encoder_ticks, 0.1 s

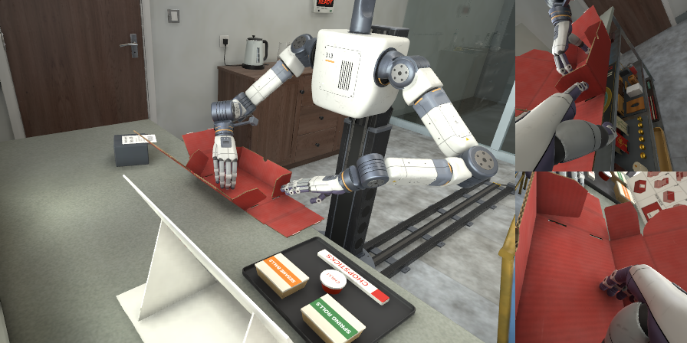R joints 38 25 -45 95 55 -69 -18, 545 -46 817, 2 1 -100, 47 88 2, 85, tips 15 -4 124, 21 97 126, 4 96 125, -13 98 121, -28 96 106. L joints 1 52 -14 112 87 -59 -51, 426 225 807, 8 -20 -98, -36 91 -22, 71, tips 32 -61 113, 27 -143 97, 6 -152 104, -19 -145 97, -40 -123 85. Torso joints 675. Base. Camera 1162 823 1366, -58 -69 -44, -78 62 6
2483,2334,1534,3131,2676,1265,1843,85,15,-4,124,21,97,126,4,96,125,-13,98,121,-28,96,106,2062,2643,1887,3325,3040,1378,1465,71,32,-61,113,27,-143,97,6,-152,104,-19,-145,97,-40,-123,85,675,0,0,2048

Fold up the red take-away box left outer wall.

2476,2330,1529,3112,2677,1274,1831,84,16,1,126,21,97,126,3,103,126,-13,98,121,-28,98,106,2168,2591,1808,3288,3005,1323,1474,72,31,-61,113,27,-143,97,2,-155,99,-19,-146,97,-40,-123,85,674,0,0,2048
